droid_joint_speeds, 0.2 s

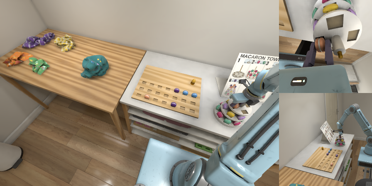R joints 16 32 -9 110 -4 44 112, 495 -189 147, -1 -1 -100, 44 -90 0, 24. Torso joints 535. Base. Camera 8 209 712, 54 20 -82, 34 -94 0

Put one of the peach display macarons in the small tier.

[0.00, 0.02, 0.00, 0.00, 0.01, -0.02, 0.00, 0.75, 0.000, 0.000, 0.000, 0.00]
